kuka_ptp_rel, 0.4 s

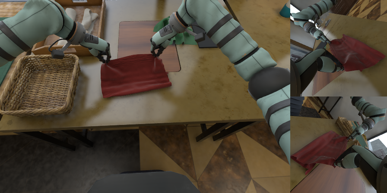R joints 74 35 -34 73 118 -101 -26, 606 -80 87, 8 0 -100, -12 99 -1, 0, tips 13 42 104, 13 52 105, 5 37 54. L joints 74 55 -50 91 117 -75 -18, 579 122 87, 8 0 -100, -15 99 -1, 0, tips 13 -38 105, 14 -49 106, 5 -38 53. Torso joints 143. Base. Head -3 46. Camera 207 -4 482, 48 -4 -88, -5 -100 1

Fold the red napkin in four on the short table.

R: PTP_REL {A1 0.16, A2 4.21, A3 1.14, A4 9.34, A5 -1.13, A6 1.66, A7 5.86}
R: GRIP(0.3)
L: PTP_REL {A1 3.39, A2 1.84, A3 1.08, A4 2.96, A5 0.52, A6 -2.19, A7 0.97}
